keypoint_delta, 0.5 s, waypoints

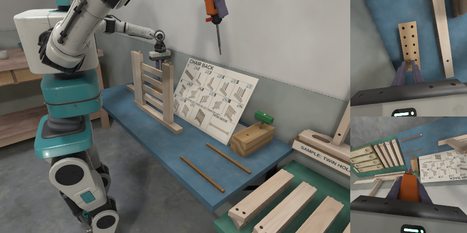R 119 44 667, 43 90 3, -26 8 96, 42. L -93 480 1393, 0 100 0, -88 0 -47, 20. Base. Camera 563, 0 49 87, 100 -1 0

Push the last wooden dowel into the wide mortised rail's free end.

R499499500498501510503499491 L501524500
